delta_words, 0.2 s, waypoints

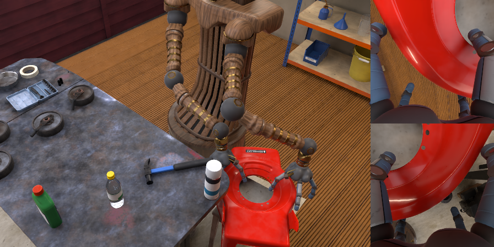R 205 1536 1117, 8 91 -40, -98 14 13, 187, tips 0 -114 177, 131 0 166, 0 93 180, -126 -3 171. L 558 1535 1035, -10 96 -27, -98 -6 17, 183, tips 0 112 177, 126 -1 169, 0 -91 180, -125 -1 169. Camera 2064, 0 71 71, 100 0 0

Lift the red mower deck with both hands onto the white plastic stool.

R right 1 up 26 away 34 tipnear 2 ccw 6 tipleft 3 open 9t500489492i510496493m500522493r494502495 L right 2 up 33 near 1 tipnear 1 open 11t500512492i504501497m500477493r494501496
